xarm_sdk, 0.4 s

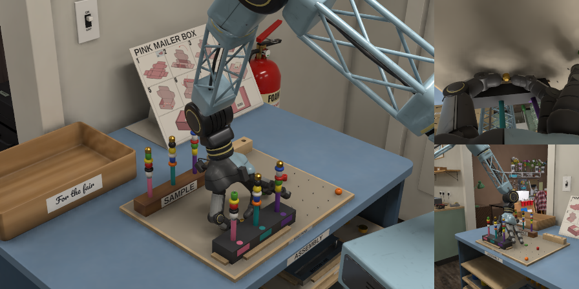R 614 147 19, -26 -19 -95, 27 -96 12, 17, tips 0 -22 158, 30 125 157, 0 19 161, -30 124 157. Camera -452 796 919, 77 -42 -49, -47 -88 1
arm.set_servo_cartesian([613.5, 146.7, 19.4, 172.6, 17.2, 13.3])
arm.set_gripper_position(94)
arm.move_thumb(0.0, -21.5, 157.8)
arm.move_index(30.3, 124.8, 156.7)
arm.move_middle(0.0, 18.7, 160.5)
arm.move_ring(-30.3, 124.4, 157.0)

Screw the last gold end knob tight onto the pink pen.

arm.set_servo_cartesian([613.2, 145.4, 18.3, 172.4, 17.3, 13.2])
arm.set_gripper_position(38)
arm.move_thumb(0.0, -19.1, 157.7)
arm.move_index(30.3, 125.6, 156.7)
arm.move_middle(0.0, 12.7, 160.5)
arm.move_ring(-30.3, 124.5, 156.8)
